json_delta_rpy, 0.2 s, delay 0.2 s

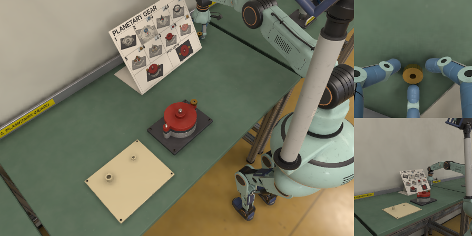R 699 -5 17, 5 0 -100, -26 97 -1, 40, tips 0 -28 147, 25 13 146, -24 14 146. Base. Camera -275 760 969, 49 -31 -81, -54 -84 -1

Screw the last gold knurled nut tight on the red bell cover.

{"arm": {"grip": 0.18, "thumb": {"thumb_x": 0.0, "thumb_y": 3.7, "thumb_z": 0.0}, "index": {"index_x": -1.5, "index_y": -1.6, "index_z": 0.0}, "middle": {"middle_x": 2.8, "middle_y": -0.9, "middle_z": 0.0}}}
